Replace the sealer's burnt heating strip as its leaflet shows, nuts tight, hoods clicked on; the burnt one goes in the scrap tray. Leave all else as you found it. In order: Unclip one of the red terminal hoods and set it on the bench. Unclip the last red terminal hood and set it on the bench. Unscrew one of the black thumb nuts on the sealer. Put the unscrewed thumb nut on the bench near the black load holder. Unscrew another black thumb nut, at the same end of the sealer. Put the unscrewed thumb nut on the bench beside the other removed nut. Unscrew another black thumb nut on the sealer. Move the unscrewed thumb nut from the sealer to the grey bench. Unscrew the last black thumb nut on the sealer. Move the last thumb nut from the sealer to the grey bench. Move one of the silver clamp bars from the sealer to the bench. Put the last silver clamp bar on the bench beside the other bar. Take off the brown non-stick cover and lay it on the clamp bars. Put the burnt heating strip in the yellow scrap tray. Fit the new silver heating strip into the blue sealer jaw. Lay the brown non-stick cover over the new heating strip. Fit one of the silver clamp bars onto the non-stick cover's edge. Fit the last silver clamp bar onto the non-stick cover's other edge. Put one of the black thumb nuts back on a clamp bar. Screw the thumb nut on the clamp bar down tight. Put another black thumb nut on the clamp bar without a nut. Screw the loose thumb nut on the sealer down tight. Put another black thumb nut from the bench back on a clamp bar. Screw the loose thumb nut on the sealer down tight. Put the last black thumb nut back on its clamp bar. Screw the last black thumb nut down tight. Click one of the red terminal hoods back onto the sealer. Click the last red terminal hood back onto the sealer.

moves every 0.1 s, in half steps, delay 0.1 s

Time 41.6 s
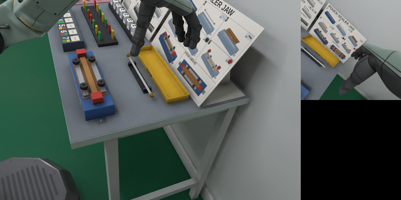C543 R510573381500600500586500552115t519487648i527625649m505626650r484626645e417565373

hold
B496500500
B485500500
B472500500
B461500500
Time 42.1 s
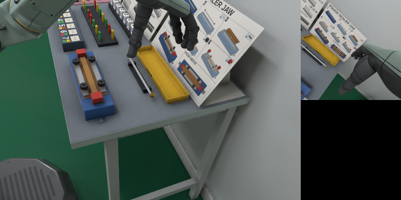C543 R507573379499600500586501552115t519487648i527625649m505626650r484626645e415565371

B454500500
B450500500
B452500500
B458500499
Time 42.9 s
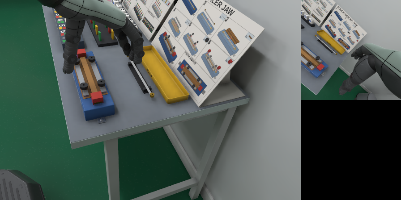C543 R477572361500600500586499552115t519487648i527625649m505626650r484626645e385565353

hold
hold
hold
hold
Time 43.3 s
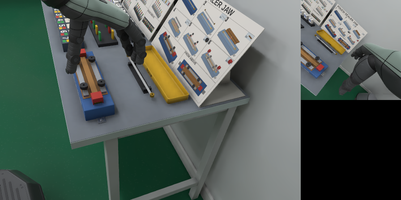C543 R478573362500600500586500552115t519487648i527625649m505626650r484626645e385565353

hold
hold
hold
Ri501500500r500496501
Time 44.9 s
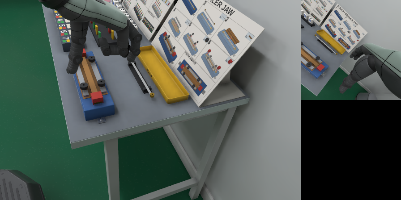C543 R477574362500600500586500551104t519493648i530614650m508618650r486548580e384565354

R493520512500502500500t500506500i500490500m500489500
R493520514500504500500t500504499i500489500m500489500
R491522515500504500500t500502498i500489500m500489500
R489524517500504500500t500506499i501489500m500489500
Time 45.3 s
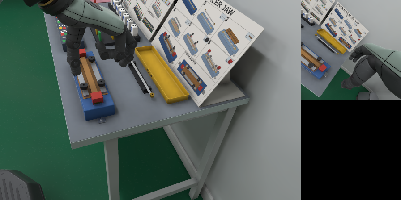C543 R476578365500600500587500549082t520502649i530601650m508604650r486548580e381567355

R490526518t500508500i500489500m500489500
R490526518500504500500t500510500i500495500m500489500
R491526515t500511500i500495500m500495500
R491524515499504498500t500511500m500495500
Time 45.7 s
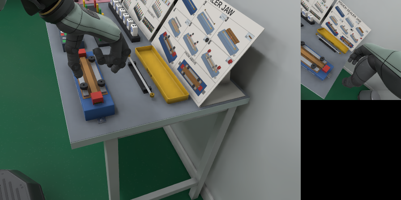C543 R474584369499600500589500546060t520512649i530590650m508591650r486548580e375568357

R489526517500504500500t500511500m500498500
R490524518502504499500t500505499i500496499m500495499
R492526517500504500500t500499500i500499500m500499500
R492526517500504500500t500501500
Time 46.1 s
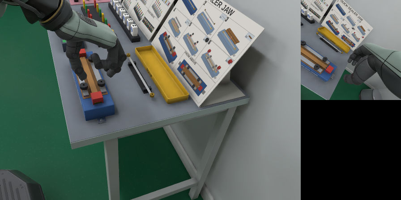C543 R471590373500600500590500543045t520523648i531586650m508587649r486548580e370570359

R489526517500504500500t500505500i500499500m500499500
R489524517t501521496i499491498m500492497r500501497
R491524515500504500500t500502500i500501500m500501500r501500500
R491524515500504500500r500500501
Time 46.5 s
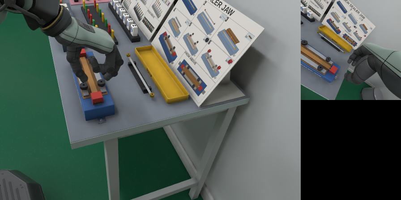C543 R470595376500600500591500541030t520533647i530582649m508582648r486549578e365571360

R491522515
R492520513502504499500
R495516510
R495514510500502500500
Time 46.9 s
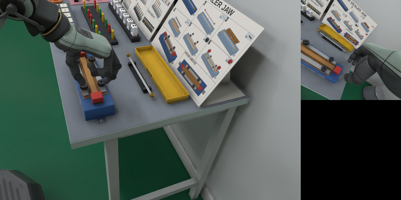C543 R468600380500600500592500538043t520525649i531587650m508588650r486548580e361571360

R495510508
R498508504
hold
hold
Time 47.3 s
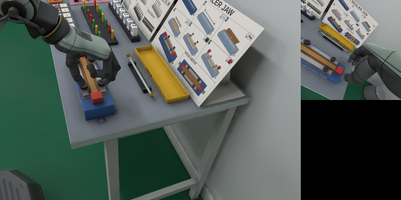C543 R467602381500600500593500538043t520525649i531587650m508588650r486548580e360572360

R499524510
R501550521
R503566522
R503570519
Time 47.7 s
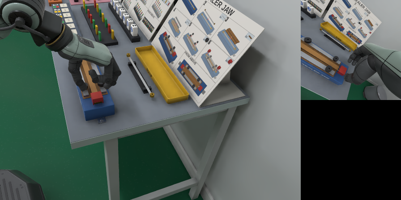C543 R467610384499600500593501538043t520525649i531587650m508588650r486548580e358572361

R502558511
R501538504
R498524501
R500518500
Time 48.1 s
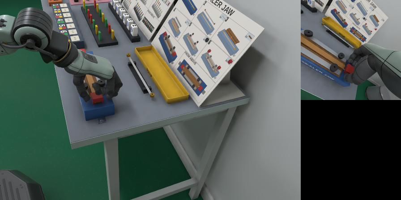C543 R468621386499600500593501538043t520525649i531588650m508588650r486548580e357572361

R500510500
hold
hold
R500500500t500502500i500499500m500499500
R499496498t500506500i500498500m500498500
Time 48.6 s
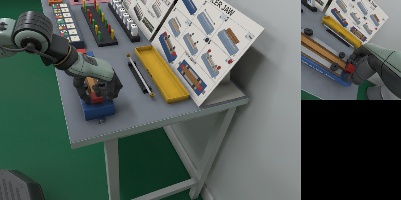C543 R468622386500600500593500538043t520525649i531587650m508588650r486548580e357572361

R500494500t501519497i499491499m500492498r500500497
Rt502530492i498485497m500486496r500500496
Rt503531489i498484496m499485495
Rt503530489i499487496m499487496r500500496
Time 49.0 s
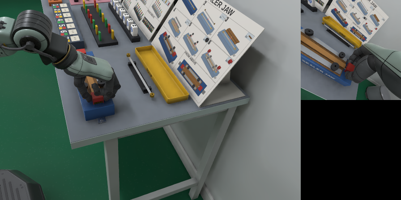C543 R467621386499600500593501538026t520535648i530580649m508580648r486549577e356572361

Rt503529490i499486496
Rr500500497
Rr500501497
R503500501r500501497
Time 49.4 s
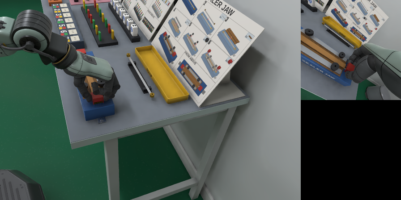C543 R467621386499600500593501538025t520535648i530579649m508579648r486549573e356572361

hold
Rr500501497
R503498501
R503492501
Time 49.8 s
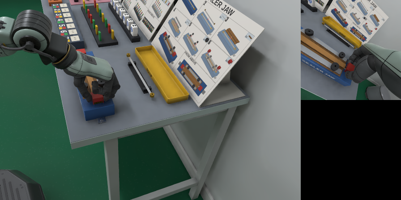C543 R467621386499600500593501538025t520535648i530579649m508579648r486550570e356572361

R503482501r500502498
R503474501
R501472502
R501482502
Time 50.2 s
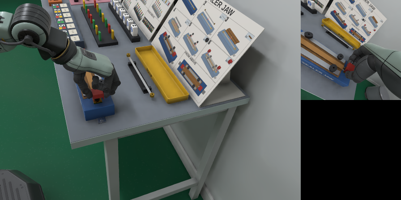C543 R468617386500600500593500538025t520535648i530579649m508579648r486552567e357572361

hold
hold
hold
R507484493
R518472481
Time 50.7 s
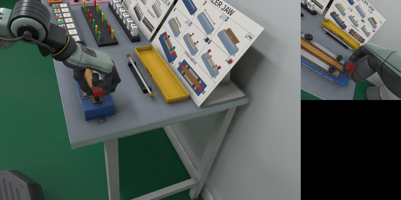C543 R468616386500600500593500538025t520535648i530579649m508579648r486552567e357572361

R537482462499500498500
R553504446499502498500
R550526453
R534544468
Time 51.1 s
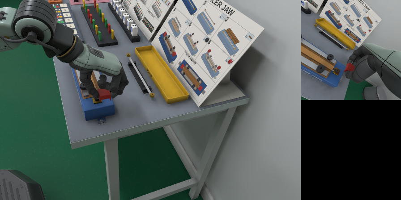C543 R475613378501600500593500537025t520535648i530579649m508579648r486552567e364571360

R515556483
R504560495501500497500
R497556499
R497550499
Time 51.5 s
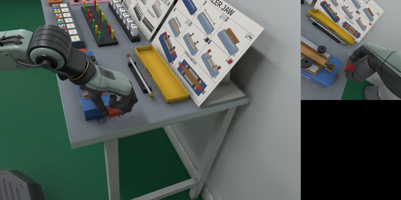C543 R480624373500600500593499537025t520535648i530579649m508579648r486552567e368570359

R498538501
R499524503t502522493i499490498m500491497
R498510501t501508498i500497499m500497499
Rt499500500i500501500m500501500
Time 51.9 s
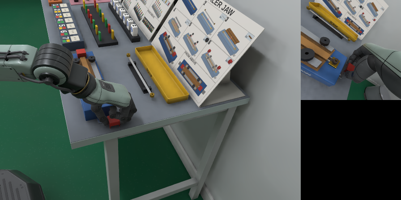C543 R480633373501600500593499537025t520535648i530579649m508579648r486552567e368570359

R500506500t500499500
Rt500499500i500501500m500501500
hold
Rt500498500i500503500m500503500
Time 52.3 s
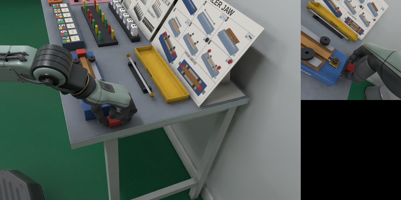C543 R480633373501600500593499537029t520533648i530581649m508581648r486552567e367570359

Rt500496500i500504500m500504500
Ri500503500
Rt500496500m500502501r500498504
Rm500500501r500499506
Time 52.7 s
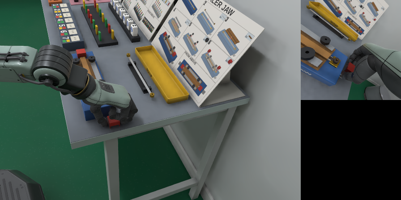C543 R480633373501600500593499537036t519530648i530585649m508585648r486552567e367570359

Rr500499506
Rr500498505
Rr500498505
Rt500499501i500500501m500501501r500498505
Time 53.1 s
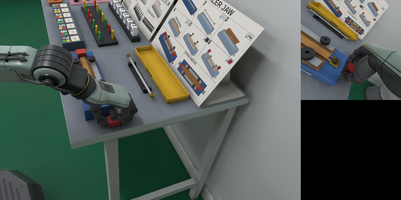C543 R480633373501600500593499537038t519528648i530585649m508585649r486550574e367570359

R500496500
R500478500m500501500r500500502
R500456500
R499430503r500500501
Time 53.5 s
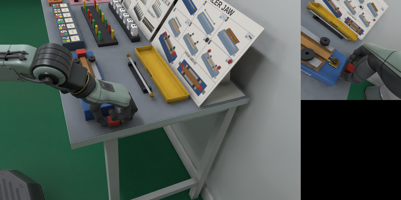C543 R480631373501600500593499537040t519527649i530585650m508586650r486548579e367570359

R497416507t500499500i500501500m500501500
R484426530t500498500i500503500m500502500
R471448557
R460474578
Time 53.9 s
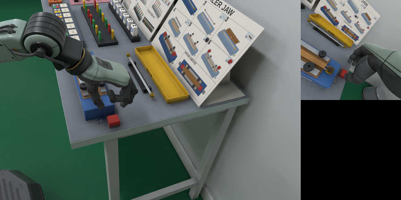C543 R479615376502600500593498537041t519526649i530586650m508587650r486548580e366571360

R454492587
R453500588
R454502587
R455502589501498502500
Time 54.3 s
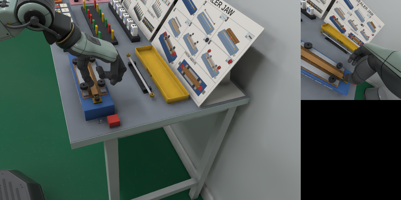C543 R469612395502600500593499537044t519525649i530588650m508588650r486548580e359572362

R455500589
R454500587
R454500587501500502500
R453500588
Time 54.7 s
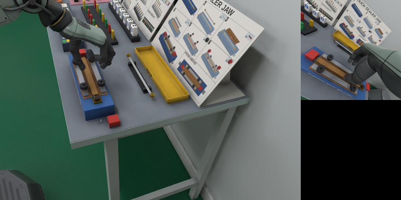C543 R459612414501600500593499537044t519525649i530588650m508588650r486548580e355572364

R453500588
R454502587
R459506584
R470524560
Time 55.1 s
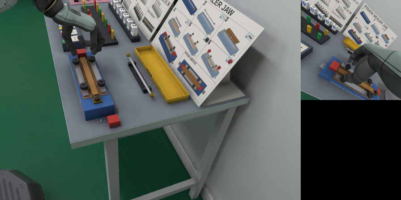C543 R448612434501600500593500537044t519525649i530588650m508588650r486548580e355572367

R481542534
R493544514
R498532504
R499516498
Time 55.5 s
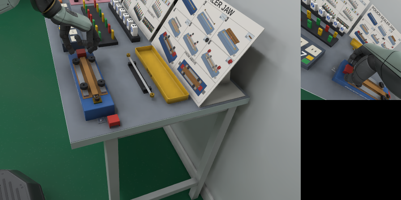C543 R444619444500600499593500537044t519525649i530588650m508588650r486548580e356572369

hold
hold
R502500499t500503500i500497500m500498500
Rt500507500i500494500m500495500
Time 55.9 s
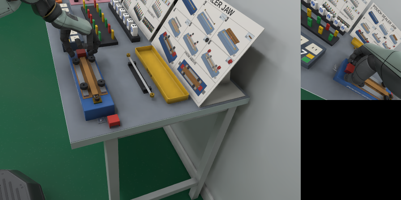C543 R444621444500600500593500537044t519525649i530588650m508588650r486548580e355572368

Rt500510500i500491500m500492500
Rt500511500i500490500m500490500
Rt500505500i500494500m500490500
Rt500501499i500498499m501500500
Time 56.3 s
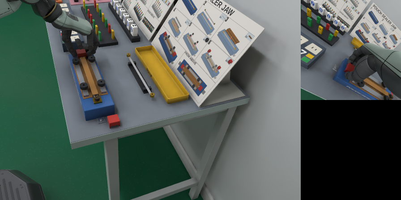C543 R444621444500600500593500537028t519533650i531579651m508580650r486548580e355572368

Rt501513496i499493498m500496498r500500499
Rt503527491i499487496m500490495r500500496
Rt504536487i498483494m499485493
Rt504534487i498483494r500500496
Ri497482494m499485493r500500497
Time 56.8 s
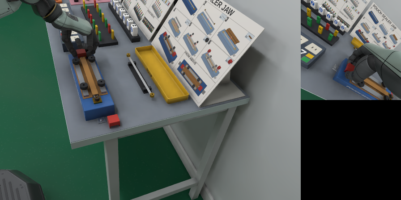C543 R444622443500600500593500537025t519534648i531578650m508579650r486548576e355572368

Rm499485494r500500497
Rr500501497
Rr500501497
hold
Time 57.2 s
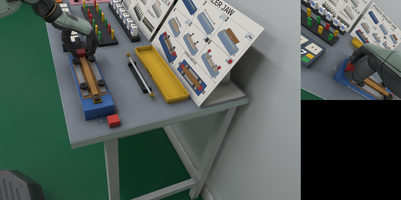C543 R444622443500600500593500537025t519535648i530578650m508579649r486549573e355572368

Rr500501497
R501496502
hold
Rr500501498
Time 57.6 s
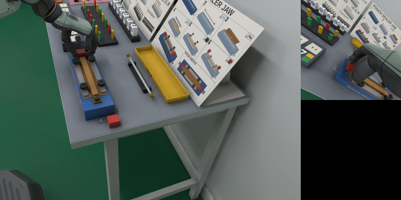C543 R444622444500600500593500537025t519535648i530578650m508579649r486550569e355572368

R500500500
hold
R500496500
R500488500
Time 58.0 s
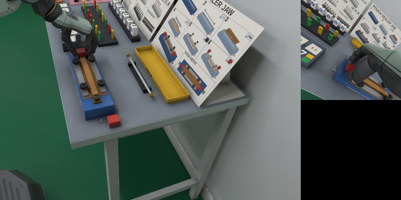C543 R444621444500600500593500537025t519535648i530578650m508578649r486551567e356572369

R500480500
R500474500
R500478500
R500488500
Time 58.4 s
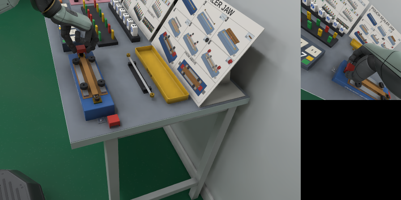C543 R444617444500600500593499537025t519535648i530578650m508579649r486551567e356572369

hold
hold
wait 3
R499502498
hold
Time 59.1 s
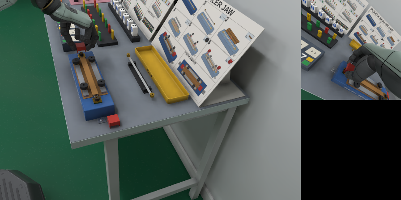C543 R444615444500600500593500537025t519535648i530578650m508579649r486551567e356572369

hold
hold
R498486511
R496472527
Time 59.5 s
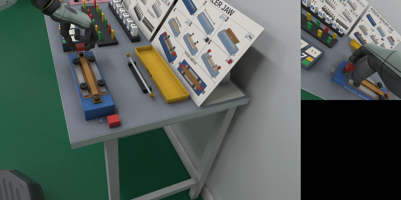C543 R444615444500600500593500537025t519535648i530578650m508579649r486551567e356572369

R493480555
R489500579499502498500
R489524571
R492542553
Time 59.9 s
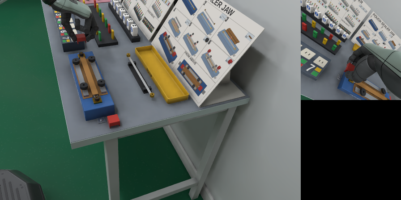C543 R442613457501600499593499537024t519535648i530578650m508579649r486551567e360570375

R494554528502500499500
R498558508
R500558500
R502550499
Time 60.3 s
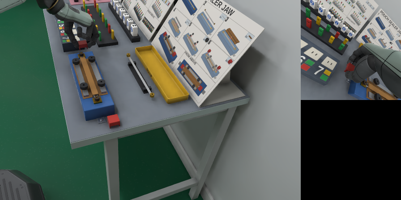C543 R441625462501600499593499536024t519535648i530578650m508579649r486551567e361570379

R500536500
R500524500t503525492i499486496m499488495
R499512498t501509498i500495499m500496499
Rt500499500i500501500m500501500
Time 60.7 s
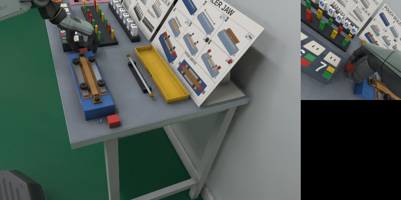C543 R441633462502600500593499536025t519534648i531578650m508579649r486551567e361570379

hold
Ri499501500m500501500
Rt500500499i500501500
Rt500498500i500503500m500503500
